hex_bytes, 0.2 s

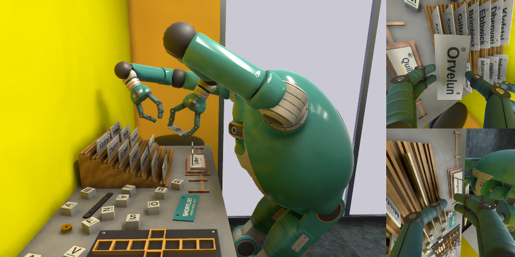R -153 224 1090, 57 80 -20, 81 -58 -1, 12, tips 0 -15 145, 12 13 147, -12 14 147. L -56 253 1011, -54 84 -3, -82 -53 21, 55, tips 0 37 146, 12 -35 147, -12 -35 147. Base. Camera 414, 0 24 97, 100 1 0

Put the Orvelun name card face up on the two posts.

88873277F9AB8787C2E818008008008008008008008008007D87517EF95A7D678A9288007F67F1800800800800800800800800800
